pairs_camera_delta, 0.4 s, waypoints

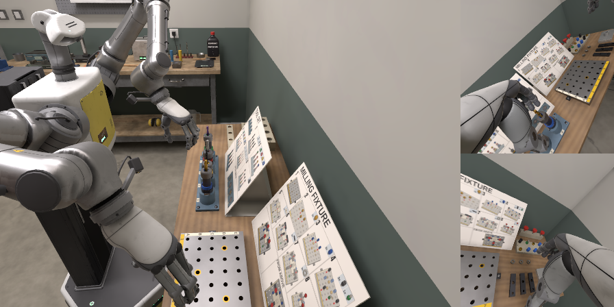R -119 217 473, -1 84 55, 86 28 -42, 104, tips 9 -10 133, 25 112 135, 7 113 135, -11 113 131. L -173 -38 890, -1 84 55, -92 -22 32, 61, tips 12 -12 134, 25 -90 135, 6 -90 135, -11 -90 131. Base. Camera 735, 0 -84 -55

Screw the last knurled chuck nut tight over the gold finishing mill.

R: position x=+0 y=+0 z=+0 | L: position x=+0 y=+0 z=-2 rotation rx=+0.0 ry=+0.1 rz=+0.1 thumb thumb_x=+0 thumb_y=+0 thumb_z=+0 index index_x=-1 index_y=+0 index_z=-1 middle middle_x=+0 middle_y=+0 middle_z=+0 ring ring_x=+0 ring_y=+0 ring_z=+0 | base forward=+0 left=+0 turn_left=+0.0
